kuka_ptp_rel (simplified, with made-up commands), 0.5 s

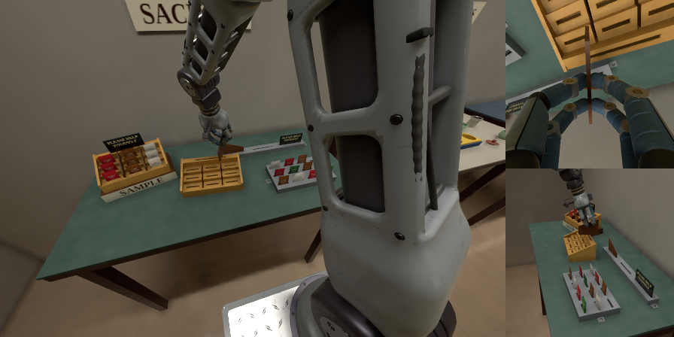R joints -19 22 107 -24 38 -30, 866 134 176, 34 -15 -93, 39 92 0, 0, tips 18 -8 146, 18 7 146, -18 7 146, -18 -7 146. Torso joints 370. Camera 306 168 527, 71 -20 -68, -27 -96 0

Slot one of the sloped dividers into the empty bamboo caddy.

PTP_REL {A1 -6.59, A2 -1.55, A3 3.47, A4 2.91, A5 -4.30, A6 -9.77}
